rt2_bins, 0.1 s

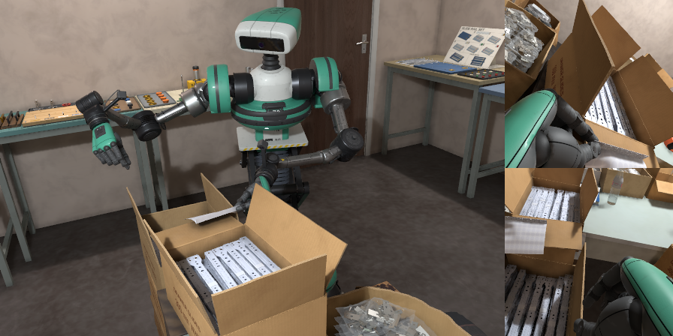R 455 -496 1013, -3 41 -91, 100 7 -1, 7, tips 15 31 125, 15 62 125, 6 44 74, -10 40 66, -22 39 59. L 629 -170 924, 50 -84 -21, -84 -53 11, 0, tips 15 -43 124, 16 -53 125, 6 -45 63, -10 -43 56, -22 -41 51. Base. Camera 1647 -186 1483, -92 5 -40, 8 100 -5

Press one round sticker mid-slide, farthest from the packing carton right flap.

0 128 128 128 128 128 128 237 128 128 128 128 128 128 128 128 128 128 128 128 128 128 128 126 124 128 128 128 127 255 128 128 128 128 128 128 128 128 128 128 128 128 128 128 128 129 127 129
